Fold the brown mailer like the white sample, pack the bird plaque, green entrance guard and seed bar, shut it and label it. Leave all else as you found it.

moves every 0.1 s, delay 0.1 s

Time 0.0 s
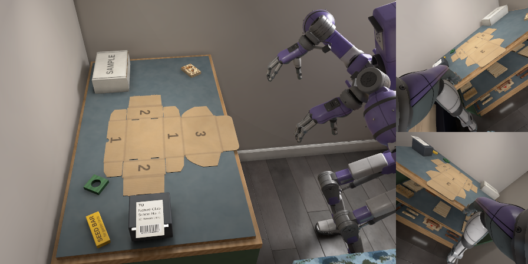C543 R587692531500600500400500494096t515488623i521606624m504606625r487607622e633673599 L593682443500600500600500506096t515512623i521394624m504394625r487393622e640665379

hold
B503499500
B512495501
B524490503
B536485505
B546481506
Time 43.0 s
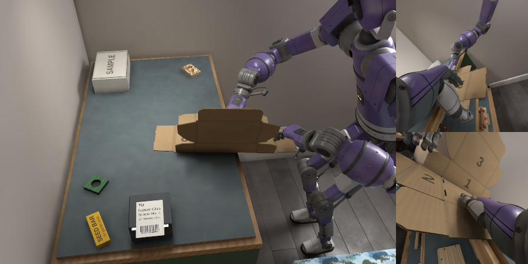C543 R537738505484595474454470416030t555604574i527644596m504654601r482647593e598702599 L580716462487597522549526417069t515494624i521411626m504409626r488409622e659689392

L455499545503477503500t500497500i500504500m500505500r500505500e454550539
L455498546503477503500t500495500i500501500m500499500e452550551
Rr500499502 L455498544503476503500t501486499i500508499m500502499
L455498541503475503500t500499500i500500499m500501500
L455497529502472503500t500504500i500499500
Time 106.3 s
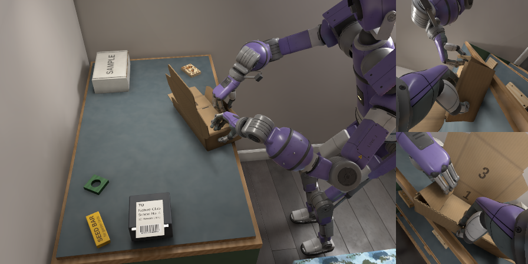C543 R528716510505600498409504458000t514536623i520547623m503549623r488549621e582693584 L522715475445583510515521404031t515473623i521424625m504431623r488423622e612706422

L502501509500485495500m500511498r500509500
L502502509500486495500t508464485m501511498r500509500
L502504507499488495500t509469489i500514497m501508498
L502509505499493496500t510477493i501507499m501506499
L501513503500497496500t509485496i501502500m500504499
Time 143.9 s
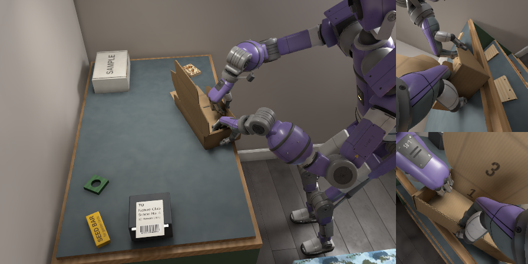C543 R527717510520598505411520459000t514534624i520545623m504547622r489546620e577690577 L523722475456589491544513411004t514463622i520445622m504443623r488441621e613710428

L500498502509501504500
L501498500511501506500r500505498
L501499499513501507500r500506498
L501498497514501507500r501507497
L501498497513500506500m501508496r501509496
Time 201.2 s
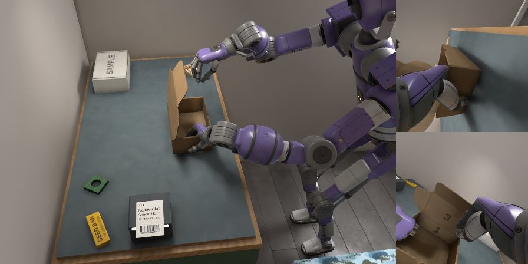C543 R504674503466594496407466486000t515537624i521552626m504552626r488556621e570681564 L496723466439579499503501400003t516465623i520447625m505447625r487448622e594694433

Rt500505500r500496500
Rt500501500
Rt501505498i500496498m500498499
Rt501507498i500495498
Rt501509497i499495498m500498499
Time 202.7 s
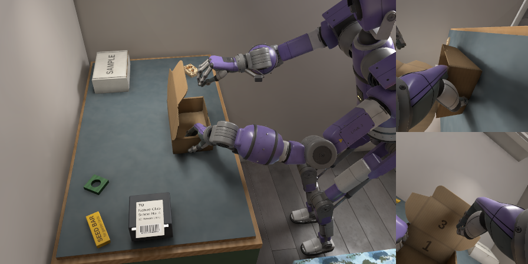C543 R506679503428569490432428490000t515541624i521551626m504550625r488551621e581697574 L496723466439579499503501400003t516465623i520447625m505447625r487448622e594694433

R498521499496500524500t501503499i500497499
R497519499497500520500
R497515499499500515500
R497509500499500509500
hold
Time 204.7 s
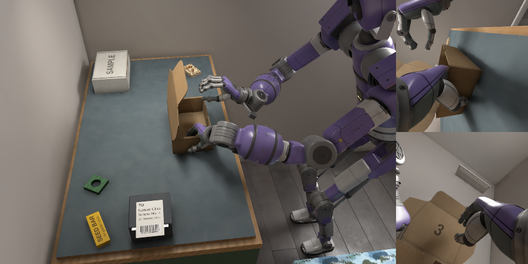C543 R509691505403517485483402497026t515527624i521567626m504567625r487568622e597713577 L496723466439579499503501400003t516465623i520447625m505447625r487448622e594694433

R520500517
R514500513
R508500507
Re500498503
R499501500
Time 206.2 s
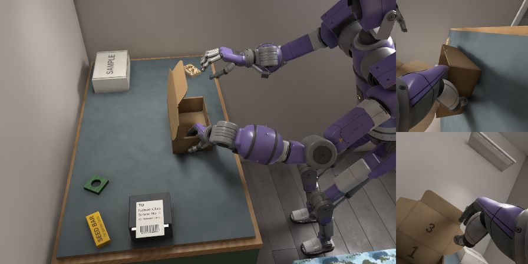C543 R511670512426566490434425492034t515522624i521571626m504571625r487572622e586701581 L496723466439579499503501400003t516465623i520447625m505447625r487448622e594694433

R478453490505499464500e455424459
R475463486504499472500e471429464
R470476481503499484500e484443476
R467491479501500495500e492461483
R469506483
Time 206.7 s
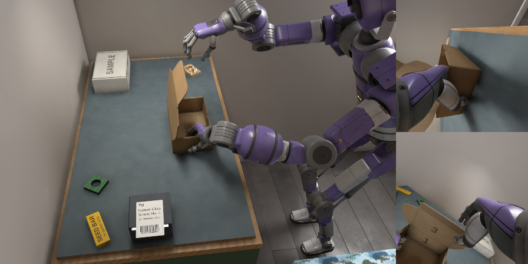C543 R499652505466594496407466486034t515522624i521571626m504571625r487572622e566666561 L496723466439579499503501400003t516465623i520447625m505447625r487448622e594694433

R474517488499501501500
R481526494
R486529498
R490525499
R494515499
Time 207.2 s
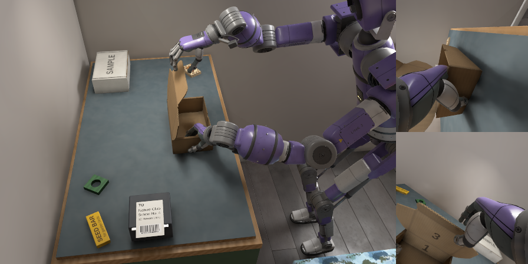C543 R489662500466594496407466487034t515522624i521571626m504571625r487572622e566665557 L496723466439579499503501400003t516465623i520447625m505447625r487448622e594694433

R497508500
R498503500
hold
hold
R499501500t500504500i500495500m500496500r500496500
Rt500505500i500494500m500495500r500495500
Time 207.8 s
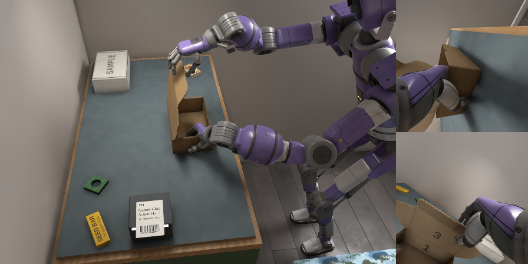C543 R488665500466594495407466487034t515522624i521571626m504571625r487572622e566667557 L496723466439579499503501400003t516465623i520447625m505447625r487448622e594694433

Rt500505500i500494500m500495500r500495500
Rt500504500i500494500m500495500r500495500
Rt500504500i500494500m500495500r500495500
Rt500504500i500494500m500495500r500495500
Rt500504500i500493500m500495500r500495500
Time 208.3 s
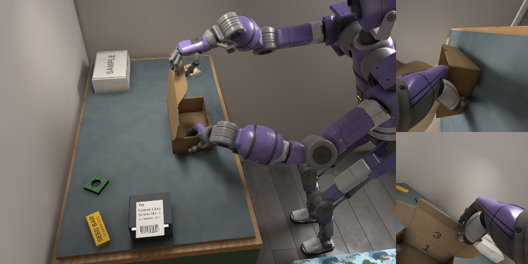C543 R488665500466594495407466487017t515530624i521561626m504563625r487563622e566667557 L496723466439579499503501400003t516465623i520447625m505447625r487448622e594694433

Rt500504500i500493500m500495500r500495500
Rt500504500i500493499m500495500r500495500
Rt500504500i500494499m500495500r500495500
Rt500504500m500495500r500495500
Rt500501500i500499500m500497500r500494500
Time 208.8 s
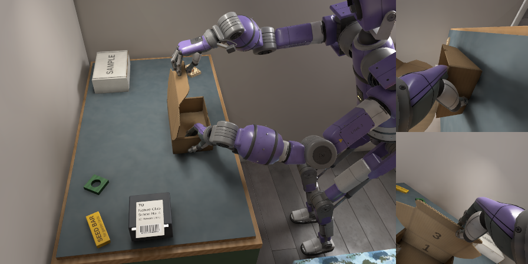C543 R488665500466594495407466487003t515535624i521552626m504555626r487555622e566667557 L496723466439579499503501400003t516465623i520447625m505447625r487448622e594694433

Rt500504499i499497499m500500499r500493500
Rt501508497i499495498m500500499
Rr500498499
Rt501509497i500494498m500498499r501497499
hold
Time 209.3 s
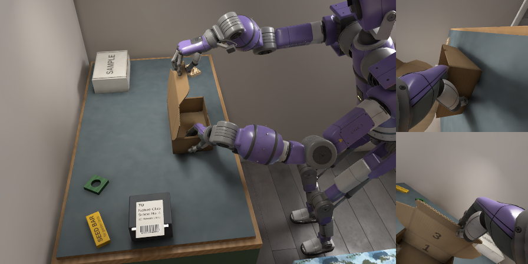C543 R488665500466594495407466487001t515536624i521551625m504553625r487550622e566667557 L496723466439579499503501400003t516465623i520447625m505447625r487448622e594694433

hold
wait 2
R499501500500500501500
R499501500499500505500
R500502500498500510500
R504506501497500516500
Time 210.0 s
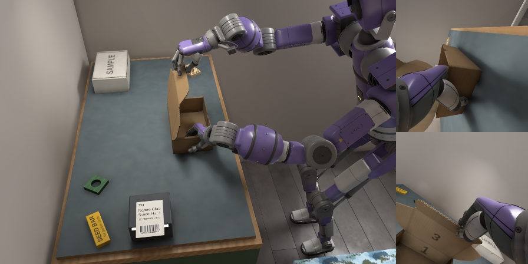C543 R488664500461592495409461487000t515536624i521550625m504552624r487550623e567668558 L496723466439579499503501400003t516465623i520447625m505447625r487448622e594694433

R509510501497500521500
R511514502497500523500
R510518502496500523500e517536522 Lt499463479i499526486m500509496r500503499
R508521501496500523500
R506523501496500523500
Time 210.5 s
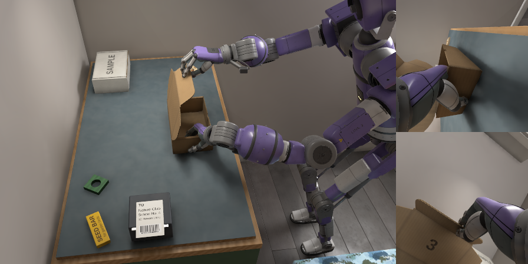C543 R492668501428568490432427490000t515537624i521551625m504552624r487550623e573685568 L496723466439579499503501400003t516465623i520447625m505447625r487448622e594694433

R504525501496500523500r501496498
R502526500497500522500e522532504
R499523500498500516500
R498518499499500510500
R497512499499500504500
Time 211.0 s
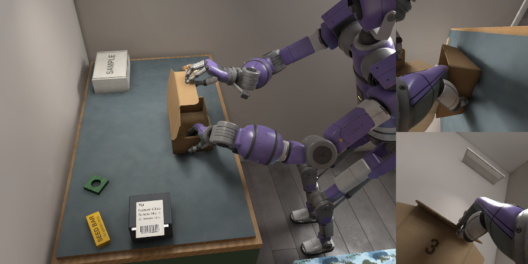C543 R495675501408536487464407494001t515536624i522552626m504553624r488550623e583701573 L496723466439579499503501400003t516465623i520447625m505447625r486448622e594694433

hold
hold
R496513499499500502500t500506499i499496499r500497499
R497520498499500505500t500501500i500499500m500499500r500499500
R496528498499500507500t500500499i500501500m500501500r500501500
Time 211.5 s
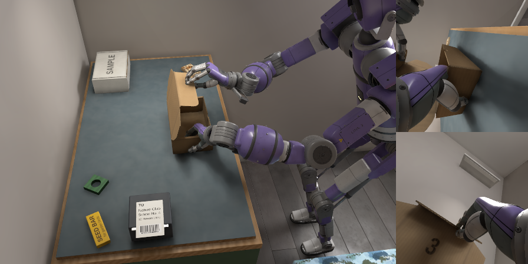C543 R495677501405529487471404495005t515534625i521553627m504554625r487552623e585704572 L496723466439579499503501400003t516465623i520447625m505447625r486448622e594694433

R494531497498500509500t500500499i500501500r501500499
R493527497499500506500t500502499i500503500m500499498r501500499
R493520497499499502500t501503499i500501499m500498498r501500499
R499507499t501500499i500508499m501501498r500507499
R507493502t500493500i500516498m500509500r500514500
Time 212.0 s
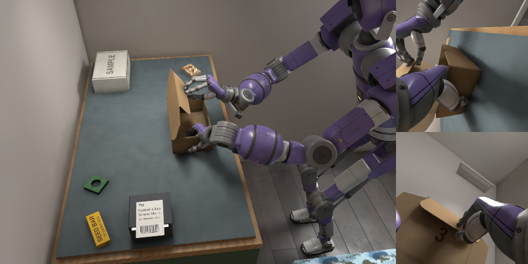C543 R494687500402517486483401497011t515531624i522556627m504558625r488555623e589708569 L496723466439579499503501400003t516465623i520447625m505447625r486448622e594694433

R515488507t500495500i500515495m500509500r500511499
R520490512t500498500i499510497m500507500r500507499e508503519
R523495517i499500500m500503500e511503524
R522498519i500495502
R518500516
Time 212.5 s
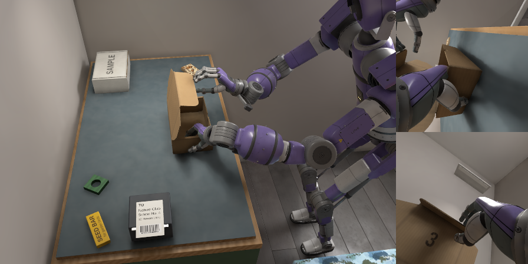C543 R504682506403518486482402497030t515526624i521571624m504570625r488568622e593710577 L496723466439579499503501400003t516465623i520447625m505447625r486448622e594694433

R512500510m500498500
R505501504
R500501501m500498500
hold
hold
hold
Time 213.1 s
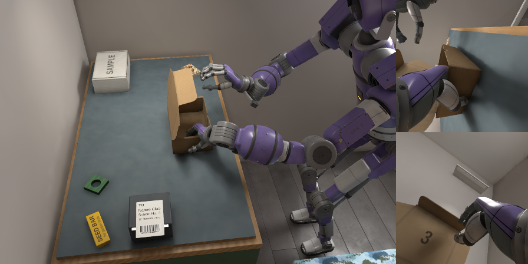C543 R509682510403518486482402497027t515526624i521567625m504568625r488568622e597711582 L496723466439579499503501400003t516465623i520447625m505447625r486448622e594694433

R497502509502499497500t500497500i500503500m500503500r500503500 L499505499t499471487i499520490m500507496
R495504521505498493500t500492500i500509500m500509500r500508500 L499503500t499490497i500507498m500503499r500501500
R492506537509496487500t500487500i500514500m500513500r500513500e504477544 L500501501499501499500t500501500i499500500m500499500r500499500
R491507548511494482500t500484500i500516500m500516500r500514500e504462558 L500499500i499498500r500498500
R490507554512494480500t500482500i500517500m500517500r500517500e505451560 L500498500t499501500m500498500r500498500
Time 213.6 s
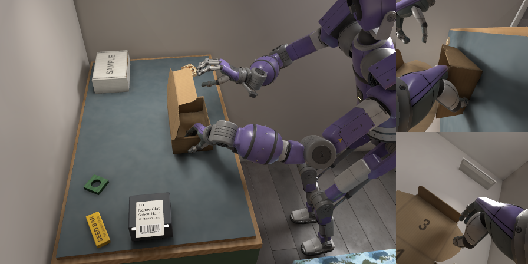C543 R506684522407533484469406487048t515516625i521579626m504579625r488579622e598706593 L496722467440580499502500400006t516467624i520445626m504446626r486447622e593693433

R490508555513494479500t500487500i500512500m500512500r500513500e508444555 L500498500t499501500i500498500m500497500r500497500
R489508555513493478500e510439548 L501494500t499504500i500493500m500493500r500493500
R489509555512493478500e510439537 L502488500t499510500i500487499m500487500r501489499
R490509551511495481500m500501500e509447526 L504479500t499511501i501487500m500486500r501486499
R491507544509495483500 L506470501t500506501i501491500
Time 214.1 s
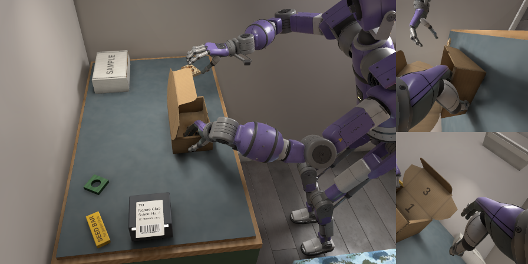C543 R501690551428568486440430462078t515500625i521594626m504593625r488594622e602677620 L496718467440580499502500400024t515474624i520435625m504435625r487437622e593692433

R492507540508496484500 L509468501r500493500
R493505537508496486500 L512470500501498499500
R493505534508496487500 L514473500502497499500
R492505533508497487500 L515474500502496499500
R491507537509496484500e492492495 L521479494504489496500
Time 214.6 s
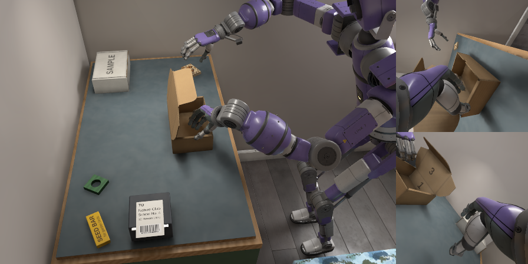C543 R498694572450586494428454448079t515500625i521594626m504594625r488594622e604657625 L502702467440580498505501400035t515478625i521429625m504428625r487428621e594690428

R490509543510495481500 L528485488507480493500
R491516540508494478500 L533491482510471491500
R491525532505494476500 L536495478513465490500
R493528519501496478500 L536497476514463489500
R495526508499499482500 L537498475514462488500
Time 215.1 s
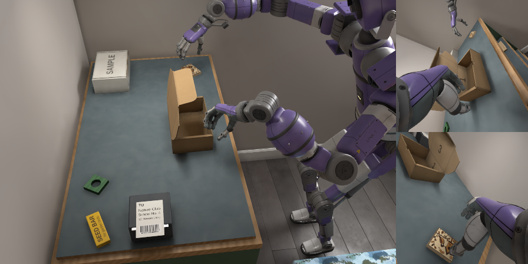C543 R494704592486599502423491437079t515500625i521594626m504594625r488594622e593655618 L520696458456589487551513415035t515478625i521429625m504428625r487428621e605695418

R498517503499500489500 L538498475514462488500
R500507501 L538498475514462488500
R500502501500501499500 L538498474514461488500e513508495
L536498475513463488500e511505495
L530499478511469490500e511496488
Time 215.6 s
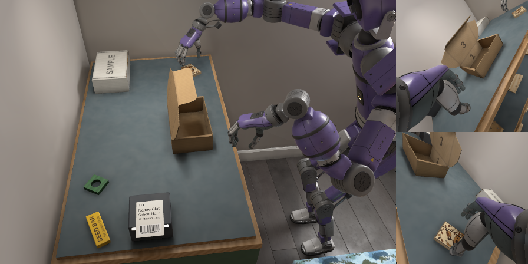C543 R494710593500600500423500437079t515500625i521594626m504594625r488594622e584658609 L541695444485598491596512473035t515478625i521429625m504428625r487428621e616700412

L522499484508477492500e510489484
L513501491505487495500e506491488
hold
L500500500500499499500
hold
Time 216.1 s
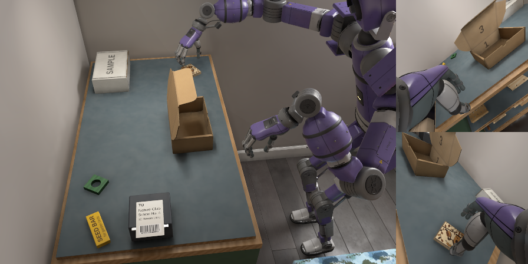C543 R494710593500600500423500437079t515500625i521594626m504594625r488594622e584658609 L550695438496600499600504503035t515478625i521429625m504428625r487428621e621697407

hold
hold
R501500500
R502499501
hold
hold
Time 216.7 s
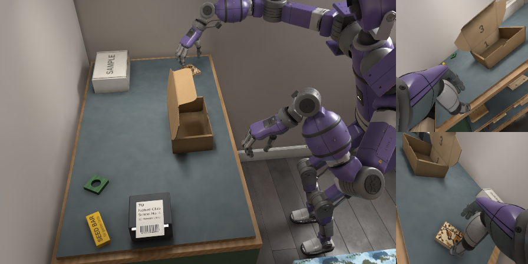C543 R495709594500600500423500437079t515500625i521594626m504594625r488594622e585658609 L549695438496600498600504504035t515478625i521429625m504428625r487428621e620697407

hold
R501504500
R501510500500502500500
R502516500500503500500
R502521500500503500500e502505502
R502523501500503500500
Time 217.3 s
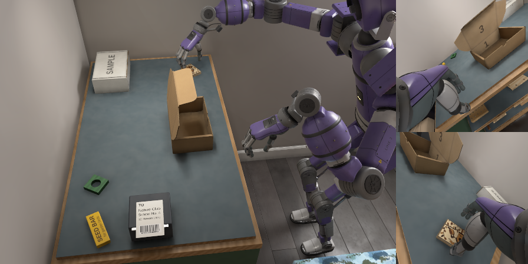C543 R495714594500600500421500439079t515500625i521594626m504594625r488594622e586659610 L549695439496600498600504504035t515478625i521429625m504428625r487428621e620697407

R501521500
R500516500
R500510500
R500505500
hold
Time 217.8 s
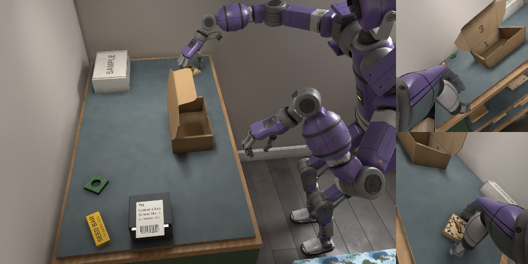C543 R496723594500600500420500441079t515500625i521594626m504594625r488594622e586663610 L549695438496600498600504504035t515478625i521429625m504428625r487428621e620697407

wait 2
Rt500505500i500496500m500494500r500495500
Rt500510500i500490500m500489500r500489500
Rt500511500i500489500m500488500r500489500
Rt500511500i500489500m500489500r500489500
Rt500509500i500496500m500495500r500495500
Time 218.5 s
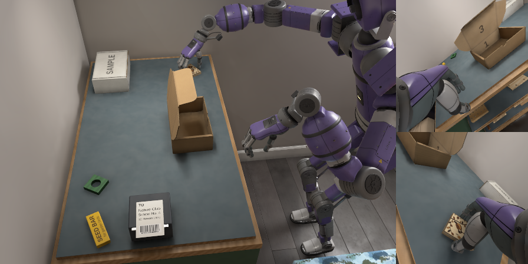C543 R496723594500600500420500441057t515510625i521583626m504582625r488583622e586663610 L549695438496600498600504504035t515478625i521429625m504428625r487428621e620697407

Rt500498500m500501500r500495500
Rt500506499i500497499m500498499r500499500
Rt500514498i499492499m500495499r500498500
Rt501521497i499489499m500494499r500496499
Rt500519498
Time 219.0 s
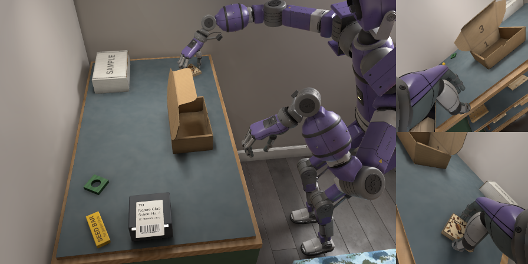C543 R496723594500600500420500441053t516512624i521580625m504580625r488579622e586663610 L549695438496600498600504504035t515478625i521429625m504428625r487428621e620697407

Rt500521497i500487498m500492499
hold
hold
R501490500501500503500
R501478500501500506500
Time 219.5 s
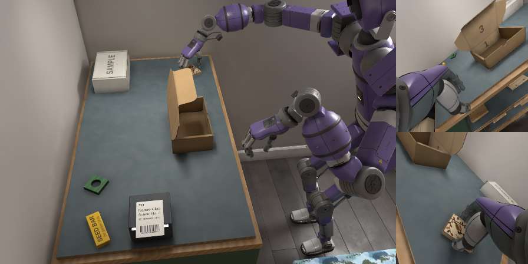C543 R496723594500600501420500441052t516512624i521579625m504579625r487578621e586663610 L549695438496600498600504504035t515478625i521429625m504428625r487428621e620697407

R502462499502500510500
R502452497503500513500e520480521
R503453488502502513500
R503464476500503510500
R502480461498505505500 L500500500
